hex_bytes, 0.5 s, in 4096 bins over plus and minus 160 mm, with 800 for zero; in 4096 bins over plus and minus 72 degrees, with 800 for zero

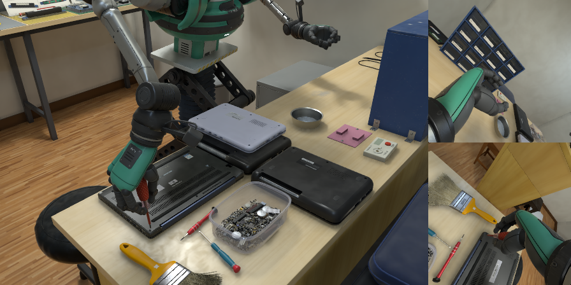R -149 491 593, 8 96 26, -68 24 -69, 10, tips 16 33 124, 24 58 125, 6 57 124, -10 44 56, -22 42 51. L 365 377 1314, -20 2 -98, -98 3 20, 42, tips 15 -18 124, 23 -75 126, 6 -75 125, -10 -40 66, -21 -39 60. Base. Camera 584, -1 51 86, 100 2 0

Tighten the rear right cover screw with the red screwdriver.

7FE8017FA8007FB7ECFE78008008008008008008008008008008008008008008008008008008008008008FE800800800800800800800800800800800800800800800800800800
